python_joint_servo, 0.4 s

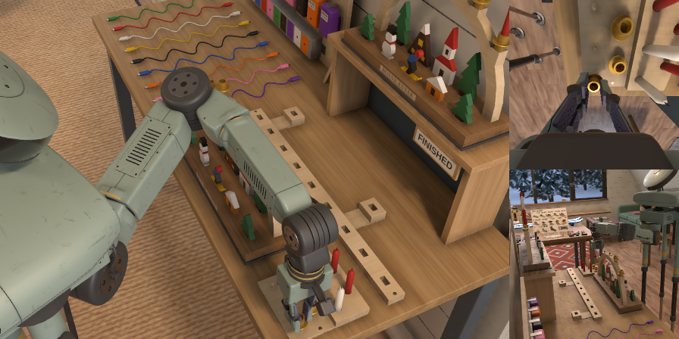R joints -21 108 85 128 73 83 5, 483 -263 59, 0 0 -100, 92 -38 0, 18. Torso joints 609. Base. Camera -19 -601 1004, 54 49 -69, 68 -74 1
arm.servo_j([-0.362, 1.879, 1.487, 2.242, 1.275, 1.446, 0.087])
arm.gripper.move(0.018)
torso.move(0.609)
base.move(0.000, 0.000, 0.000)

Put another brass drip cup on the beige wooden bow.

arm.servo_j([-0.520, 1.916, 1.323, 2.213, 1.147, 1.557, 0.229])
arm.gripper.move(0.000)
